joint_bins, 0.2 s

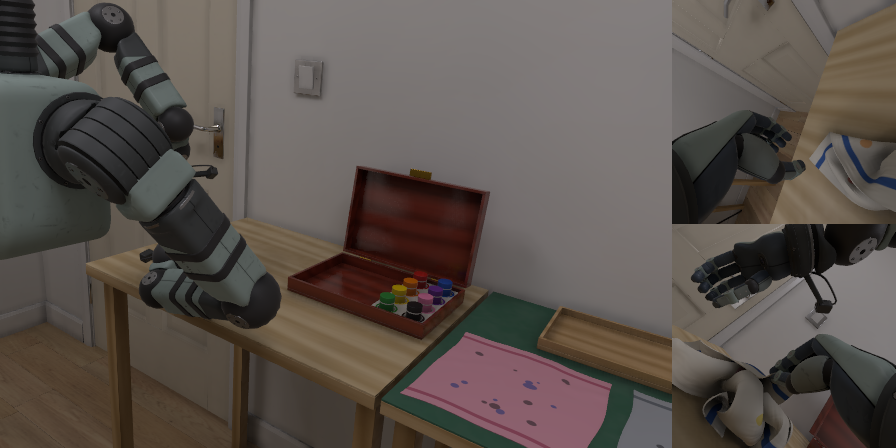R joints 39 16 79 104 -72 29 -162, 470 76 74, 76 33 -56, 52 22 83, 0, tips 12 35 104, 18 40 105, 3 40 106, -10 38 102. L joints 124 6 37 115 70 -2 69, 455 213 86, 0 0 -100, -43 -90 0, 30, tips 12 -18 104, 18 -61 105, 4 -61 105, -10 -62 102. Torso joints 691. Base. Camera -276 -797 470, 77 56 -30, 61 -79 8

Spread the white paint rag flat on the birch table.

132 140 124 138 134 125 135 0 128 128 128 128 128 128 128 128 128 128 128 128 129 120 124 122 124 117 136 96 128 128 128 128 128 128 128 128 128 128 128 128 127 128 128 128
